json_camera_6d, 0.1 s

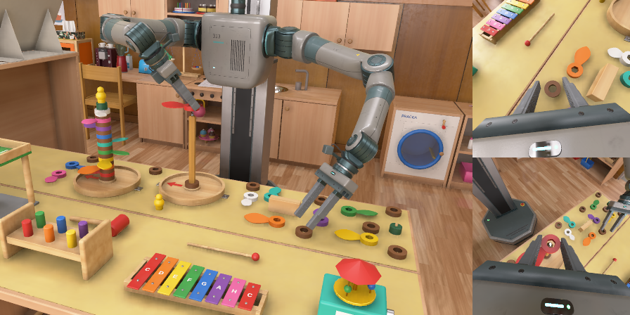R -142 -174 1305, 52 66 54, 42 35 -84, 48. L 200 177 1170, -61 79 7, -36 -36 86, 59. Base. Camera 639, 4 -93 -37
{"right": {"position": [-0.142, -0.174, 1.305], "rotation": [0.744, -0.661, 0.095, 0.420, 0.352, -0.837], "gripper": 0.048}, "left": {"position": [0.200, 0.177, 1.170], "rotation": [-0.708, -0.497, -0.502, -0.360, -0.358, 0.862], "gripper": 0.059}, "base": [0.000, 0.000, 0.000]}

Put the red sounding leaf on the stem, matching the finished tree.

{"right": {"position": [-0.142, -0.171, 1.307], "rotation": [0.741, -0.664, 0.100, 0.427, 0.353, -0.832], "gripper": 0.039}, "left": {"position": [0.200, 0.185, 1.173], "rotation": [-0.708, -0.497, -0.502, -0.360, -0.358, 0.862], "gripper": 0.059}, "base": [0.000, 0.000, 0.000]}
